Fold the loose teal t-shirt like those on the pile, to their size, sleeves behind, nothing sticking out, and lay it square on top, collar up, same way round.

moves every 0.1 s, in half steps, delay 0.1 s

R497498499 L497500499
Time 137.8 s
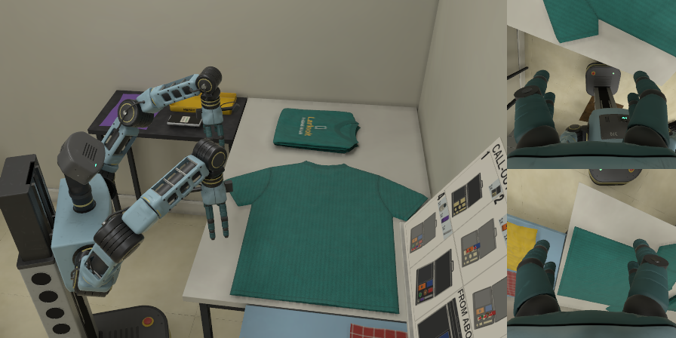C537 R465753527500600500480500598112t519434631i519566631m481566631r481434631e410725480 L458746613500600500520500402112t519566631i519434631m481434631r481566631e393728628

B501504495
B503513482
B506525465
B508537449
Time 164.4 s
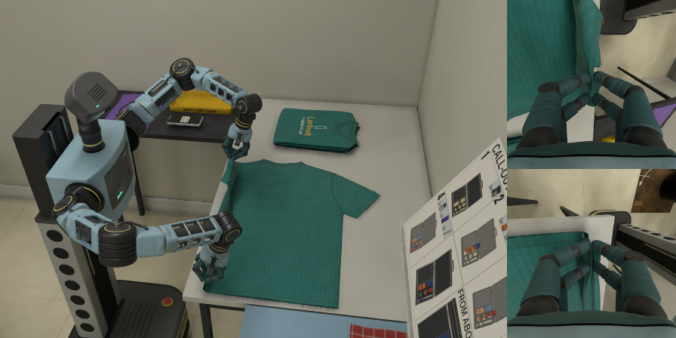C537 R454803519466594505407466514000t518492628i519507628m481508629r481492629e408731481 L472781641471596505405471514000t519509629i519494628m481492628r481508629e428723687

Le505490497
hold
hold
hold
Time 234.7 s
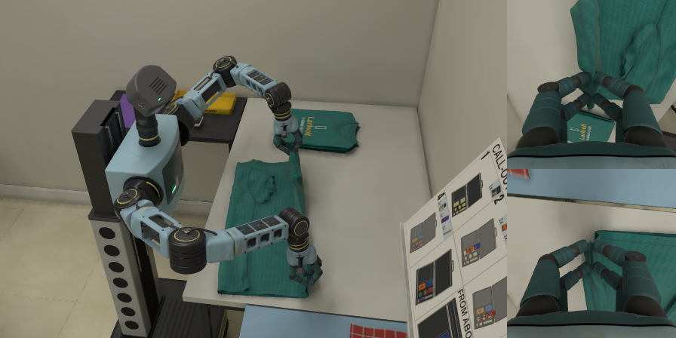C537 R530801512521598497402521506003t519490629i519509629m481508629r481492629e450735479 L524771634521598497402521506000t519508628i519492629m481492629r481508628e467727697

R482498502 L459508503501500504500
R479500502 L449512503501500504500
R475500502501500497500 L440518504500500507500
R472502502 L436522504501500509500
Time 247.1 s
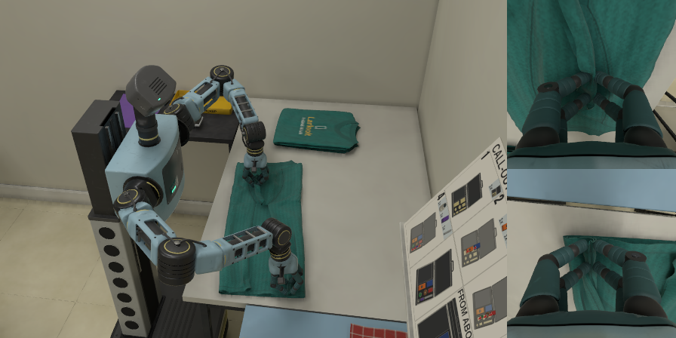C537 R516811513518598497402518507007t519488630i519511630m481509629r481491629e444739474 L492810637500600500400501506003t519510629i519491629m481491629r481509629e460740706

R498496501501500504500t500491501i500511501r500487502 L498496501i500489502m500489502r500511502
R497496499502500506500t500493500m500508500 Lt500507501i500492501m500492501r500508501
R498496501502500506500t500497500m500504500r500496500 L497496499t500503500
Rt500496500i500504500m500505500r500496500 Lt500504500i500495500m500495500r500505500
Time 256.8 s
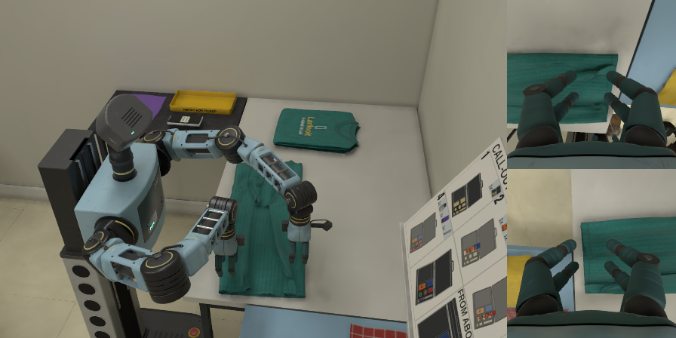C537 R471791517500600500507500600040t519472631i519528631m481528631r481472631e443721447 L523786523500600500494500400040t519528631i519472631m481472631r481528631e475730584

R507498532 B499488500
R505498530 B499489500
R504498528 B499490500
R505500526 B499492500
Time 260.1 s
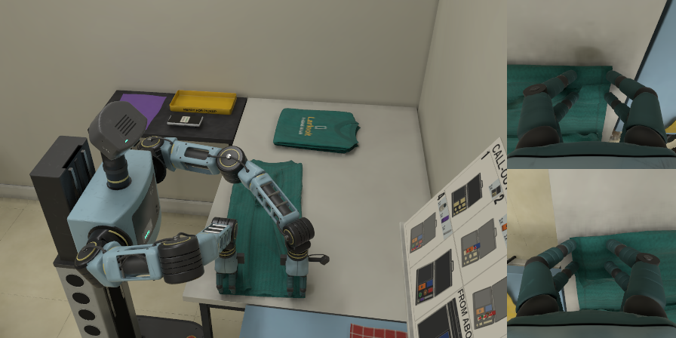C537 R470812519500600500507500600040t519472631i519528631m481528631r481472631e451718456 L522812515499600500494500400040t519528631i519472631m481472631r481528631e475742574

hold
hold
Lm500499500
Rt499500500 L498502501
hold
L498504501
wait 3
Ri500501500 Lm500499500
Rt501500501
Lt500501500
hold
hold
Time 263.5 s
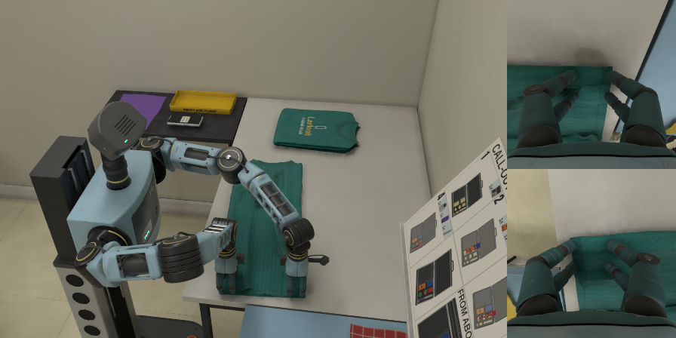C537 R470813519500600500506500600040t519472631i519528631m481528631r481472632e451718457 L522812515499600500494500400040t519528631i519472631m481472631r481528631e475743574

Rt501500500i500501500r500499500
hold
Rr500499501
L498504501
R500504500 Lm500498501r500500501
hold
Rt500503499i500495499m500495499r500506498 Lt500496499i500506499m500505499r500495499
Rt500508498i500487497m500487497r500514496 Lt500490498i500515496m500515496r500486496
Rt500513497i500480495m500481495r500520494 Lt500485496i500523493m500523493r500478493
R498502501t500511497i500483495m500484495 Li500518495m500518495r500483495
Rt500508498i500489497m500489497r500511497 L499502503t500494499i500509498m500510498r500491498
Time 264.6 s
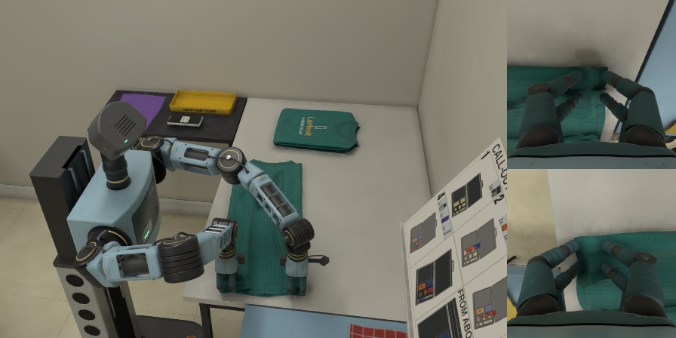C537 R471813519500600500506500600023t519479629i519518629m481518629r481483629e451719457 L522813515499600500494500400018t519519629i519484628m481483628r481517628e475743574

Rt500503500i500497500m500497500r500503500 Lt500499501i500500501m500503500r500498500
R498502501t500500502i500502502m500501502r500499502 L498502501t500501502i500496503m500501501r500500502
R498504501t500499502i500504502m500503502r500497502 L498504501i500495503m500499502r500501502
Rt500499502i500504502m500503502r500497502 Lt500501502m500498502r500501502
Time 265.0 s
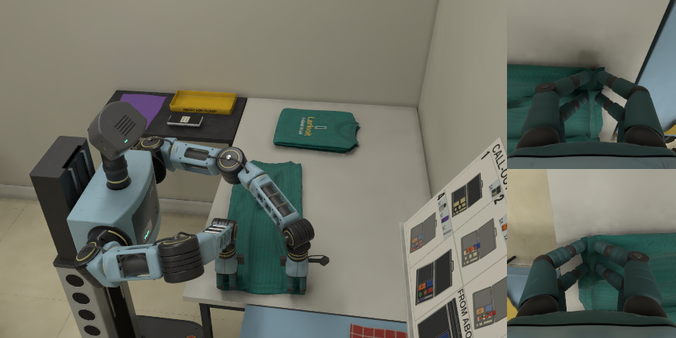C537 R470813519500600500507500600009t519486629i519511628m481512628r481489628e451719457 L522813515499600500494500400008t519515629i519490628m481487628r481513628e475743574

Rr500497502 Lt500501501i500497501r500502501
Rt500498501i500503502m500503502 Li500498501r500502501
Rr500498501 Li500498501
Ri500503501r500498501 Li500498501m500498501r500502501
Rt500496501i500505501m500504501r500495501 Lt500503501i500495502m500495502r500505502
Rt500494501i500507501m500507501r500493501 L498504501t500506501i500492501m500492502r500507502
R499502498t500493501i500507501m500507501r500492501 Lt500506501i500492501m500492502r500508502
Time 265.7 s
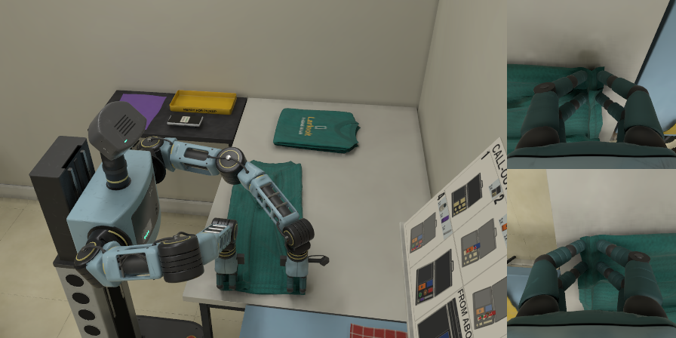C537 R470813519500600500506500600013t519485630i519514630m481515630r481486630e451719457 L522813515499600500494500400013t519515630i519486630m481487629r481514629e475743574

Rt500494501i500507501m500507501r500493501 Lt500505500i500493500m500492501r500507501
Ri500506501m500506501r500494501 Lt500504500i500495500m500492501r500507501
R498504501t500497501i500505501m500505501 Li500496500m500492501r500506501
Ri500505502m500505501r500496501 Lr500506501
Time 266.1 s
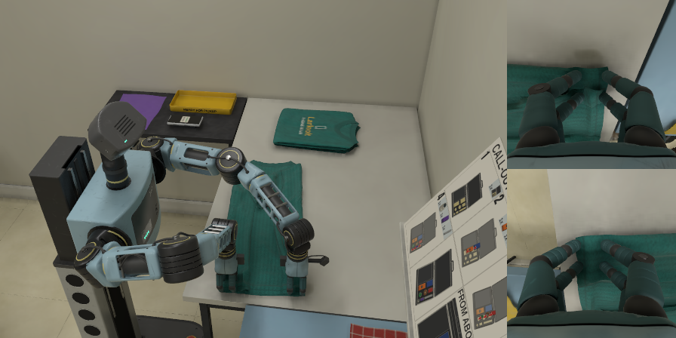C537 R470813519500600500507500600027t519478631i519521630m481521631r481479631e451719457 L522813515499600500494500400028t519522631i519478631m481481630r481520630e475743574

Rt500503499i500497499m500496499r500504499 Lt500497499i500505499m500503500r500496499
Rt500511496i500485495m500484495r500516495 Lt500488496i500519494m500518494r500482494
Rt500517494i500475490m500474490r500526490 Lt500479492i500531486m500530486r500469486
R500502500t500516494i500476489m500476489r500524489 L498502501t500479491i500531484m500531484r500469484
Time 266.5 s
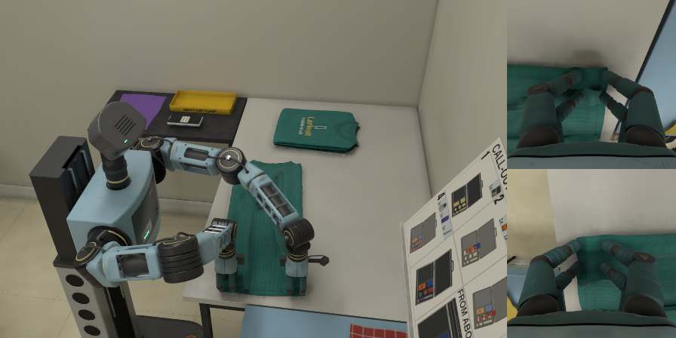C537 R470813519500600500507500600021t519481630i519518630m481518630r481482630e451719457 L522813515499600500494500400021t519519630i519482629m481483629r481517629e475743574

Rt500512496i500482492m500481491r500518491 L498500501t500486495i500520490m500524488r500477488
R498502501t500508498i500489496m500487495r500513495 L498502501t500490497i500514494m500518492r500482492
Rt500504500i500493499m500492498r500509498 Lt500493498i500510496m500514494r500486494
Rt500502500i500497500m500495499r500505499 Lt500495499i500506498m500510497r500490497
R500504500t500501501i500499501m500497500r500503500 L498504501t500498500i500502500m500506499r500494499
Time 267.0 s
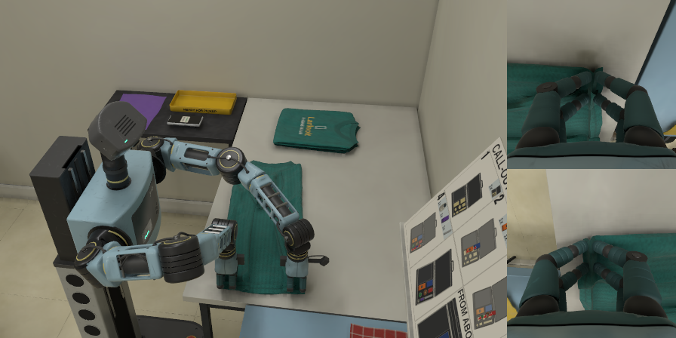C537 R470813519500600500507500600004t519489628i519508628m481509628r481490628e451719457 L522813515499600500494500400002t519511628i519493627m481490628r481510628e475743574

Rt500500501i500500501m500499500r500501500 Lt500500501i500499501m500503500r500497500
Ri500501500m500499500r500501500 Li500500501
R500504500t500498501i500503501m500502501r500498501 Li500499501m500502500r500498500
Rt500499501i500502501m500501501 Lt500496499i500505499m500508498r500492498
Rt500502499i500496499m500496499r500504499 Lt500492497i500511495m500513495r500487494
Rt500506498i500491497m500492497r500508497 Li500510496r500487495
Rt500505498i500492497 Lt500494498i500508497m500511496r500488496
Rt500509496i500486494m500486494r500514494 L498504501t500489495i500515492m500518491r500482491
Rt500514494i500480489m500479489r500521489 Lt500486494i500519489m500523488r500477488
Rt500520489i500471481m500470481r500530481 Lt500480489i500528481m500531480r500469479
Rt500521488i500469479m500469478r500532479 Lt500479488i500530479m500533478r500467477
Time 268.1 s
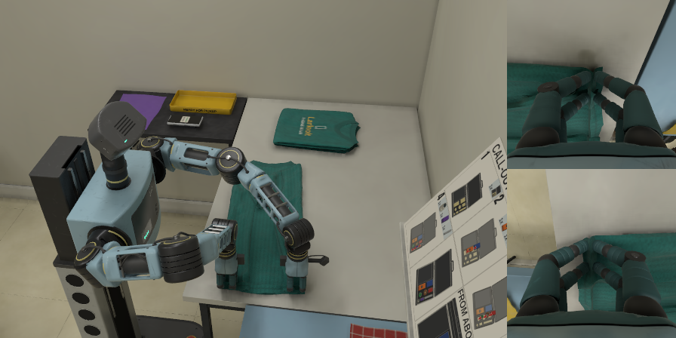C537 R470813519500600500507500600002t519490629i519508628m481509629r481490629e451719457 L522813515499600500494500400002t519510629i519492628m481490629r481510629e475743574

Rt500521488m500468478r500532478 Lt500479488
Ri500469478
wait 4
R497496499e498490504 L498496501
R498488501e496490501 L499490503501500497500
R498476501e493488497 L499478503
R499466503e491486494 L499466506
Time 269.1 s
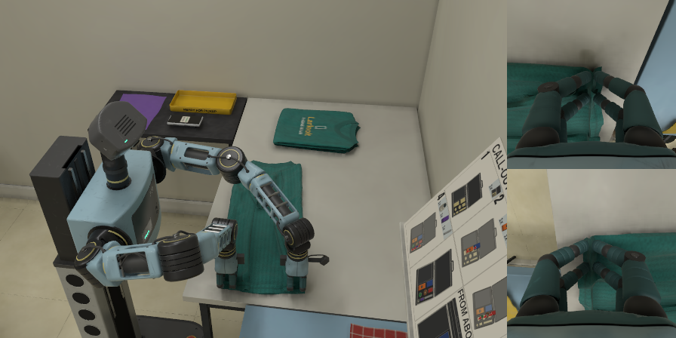C537 R470813519500600500507500600002t519490629i519508628m481508629r481491629e451718457 L522812515500600500494500400001t519510629i519493628m481491629r481510629e475742574

R499458506 L496458505
R498456508 L497456507
R498456508 L497456509
R499456510 L498458511
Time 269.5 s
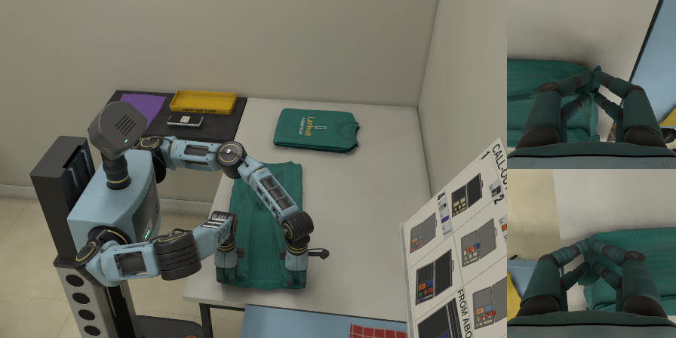C537 R470806520500600500507500600001t519490629i519508628m481508629r481491629e449715456 L522806516501600500494500400001t519510629i519493628m481491629r481510629e475739576

R499456510 L499458513
R499458513 L497460514
R499464513502500499500 L499464513
R498472511 L498472511
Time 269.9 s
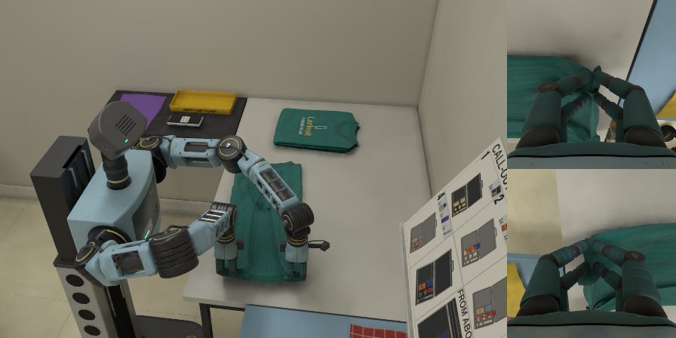C537 R471799521500600500507500600001t519490629i519508628m481508629r481491629e447713456 L522799517501600500494500400001t519510629i519493628m481491629r481510629e475735578

L497482507
R498490504
R498496501 L498496501
hold
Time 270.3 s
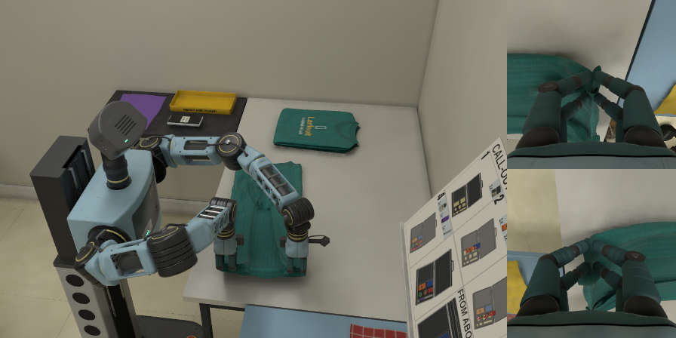C537 R471797522500600500506500600001t519490629i519508628m481508629r481491629e447711456 L522797518500600500494500400001t519510629i519493628m481491629r481510629e475733579

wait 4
R497500499 L497500499
hold
hold
hold
R499492503 L498490504
